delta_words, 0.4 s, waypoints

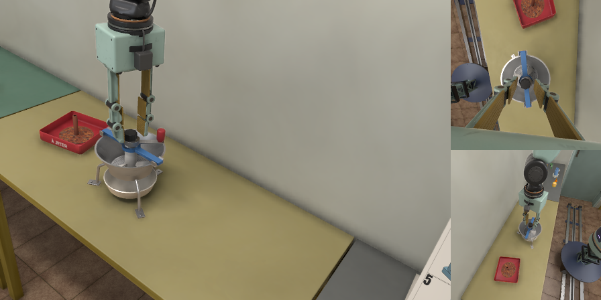R -157 528 843, 0 100 0, 76 0 65, 49. Camera 714, 7 55 83, 99 -12 0

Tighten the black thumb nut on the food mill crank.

R up 17 tipaway 0 open 40
